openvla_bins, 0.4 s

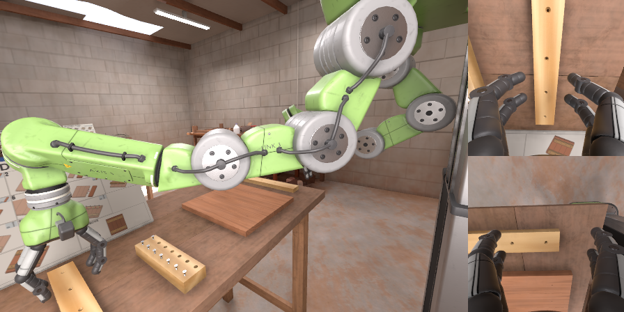R 263 76 955, 6 98 21, 75 10 -66, 126, tips 18 -74 147, 18 74 147, -18 75 146, -18 -74 147. L -315 229 407, 6 98 21, -66 19 -73, 61, tips 19 39 146, 18 -38 146, -18 -38 146, -18 38 146. Base. Camera 364, -6 -98 -21

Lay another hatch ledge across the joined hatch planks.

128 128 128 128 128 128 255 128 128 128 128 128 128 128 128 128 128 128 128 130 162 136 129 128 128 123 128 128 128 128 128 128 128 128 128 128 128 128 128 128 128
